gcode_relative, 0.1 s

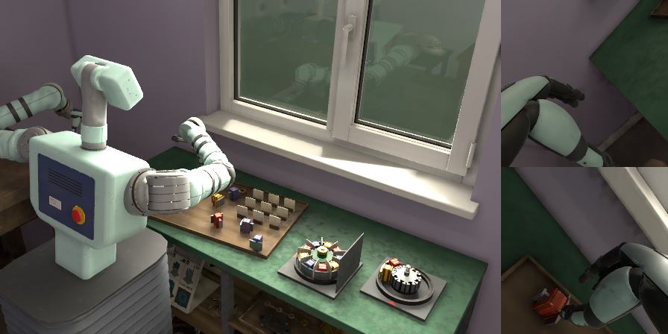R 616 94 857, 0 0 -100, 99 11 0, 20, tips 13 17 105, 13 62 106, 5 37 62. L 357 458 969, 0 0 -100, -100 0 0, 81, tips 13 10 103, 18 -89 104, 3 -90 105. Base. Camera -666 -1014 1782, 71 50 -49, 58 -81 1

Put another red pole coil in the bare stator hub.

T1 G91 G1 X-0.7 Y-0.2 Z-7.9 A-0.1 B0.1 C0.5 S20.6
